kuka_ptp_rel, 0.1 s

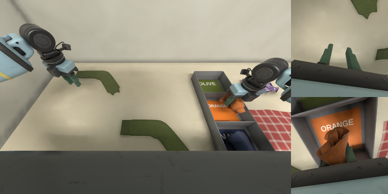R joints 98 71 -86 102 84 -82 30, 457 -429 895, -1 0 -100, 1 -100 0, 26. L joints 103 56 -77 95 85 -95 19, 523 344 974, 1 -1 -100, -33 -94 1, 36. Torso joints 444. Base. Head 0 54. Camera 166 0 1347, 59 0 -81, 0 -100 0

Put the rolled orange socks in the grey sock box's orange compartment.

R: PTP_REL {A1 -0.91, A2 -0.23, A3 -0.21, A4 -0.43, A5 -0.50, A6 1.01, A7 -0.11}
R: GRIP(23.9)
